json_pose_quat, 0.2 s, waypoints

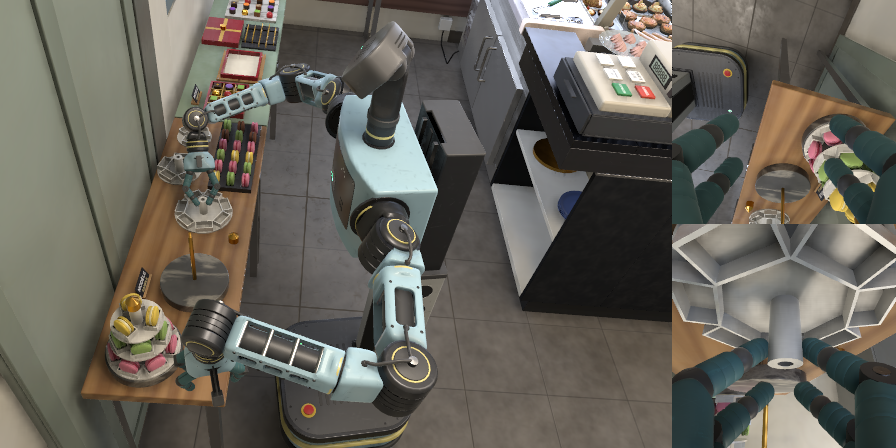R 431 -251 60, -4 67 -74, -100 -6 0, 20, tips 19 -17 132, 19 19 132, -19 15 131, -19 -15 131. L 411 373 241, 2 -20 -98, 99 11 0, 63, tips 19 40 131, 19 -40 131, -19 -40 131, -19 40 131. Base. Camera 378 896 1203, -19 -66 -73, -98 16 11
{"right": {"position": [0.431, -0.251, 0.060], "rotation": [0.246, -0.679, 0.640, 0.262], "gripper": 0.020, "thumb": [0.019, -0.017, 0.132], "index": [0.019, 0.019, 0.132], "middle": [-0.019, 0.015, 0.131], "ring": [-0.019, -0.015, 0.131]}, "left": {"position": [0.411, 0.373, 0.241], "rotation": [0.078, 0.662, 0.742, -0.068], "gripper": 0.063, "thumb": [0.019, 0.040, 0.131], "index": [0.019, -0.040, 0.131], "middle": [-0.019, -0.040, 0.131], "ring": [-0.019, 0.040, 0.131]}, "base": [0.000, 0.000, 0.000]}

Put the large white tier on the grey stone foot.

{"right": {"position": [0.431, -0.251, 0.068], "gripper": 0.002, "thumb": [0.019, -0.005, 0.126], "index": [0.019, -0.002, 0.123], "middle": [-0.019, -0.001, 0.123], "ring": [-0.019, 0.001, 0.123]}}
